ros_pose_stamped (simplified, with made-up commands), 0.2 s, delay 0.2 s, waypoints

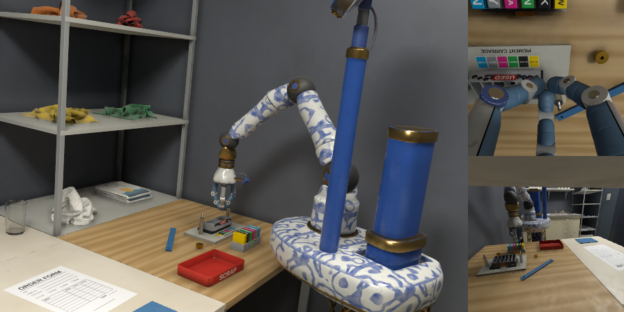R 517 92 140, -1 1 -100, 16 99 1, 4, tips 0 -10 147, 9 5 147, -8 5 147. Base. Camera -920 1199 687, 77 -61 -19, -60 -79 10
pose: {position: {x: 0.5175, y: 0.0915, z: 0.1399}, orientation: {x: -0.078, y: -0.997, z: -0.003, w: 0.003}}
gripper: {position: 0.0035}
thumb: {thumb_x: 0.0000, thumb_y: -0.0099, thumb_z: 0.1469}
index: {index_x: 0.0086, index_y: 0.0052, index_z: 0.1471}
middle: {middle_x: -0.0080, middle_y: 0.0047, middle_z: 0.1471}
base: {forward: 0.0000, left: 0.0000, turn_left: 0.000}

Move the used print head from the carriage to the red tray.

pose: {position: {x: 0.5404, y: 0.0804, z: 0.1349}, orientation: {x: -0.078, y: -0.996, z: 0.014, w: 0.033}}
gripper: {position: 0.0556}
thumb: {thumb_x: 0.0000, thumb_y: -0.0382, thumb_z: 0.1463}
index: {index_x: 0.0331, index_y: 0.0192, index_z: 0.1463}
middle: {middle_x: -0.0329, middle_y: 0.0193, middle_z: 0.1463}
base: {forward: 0.0005, left: -0.0001, turn_left: 0.000}
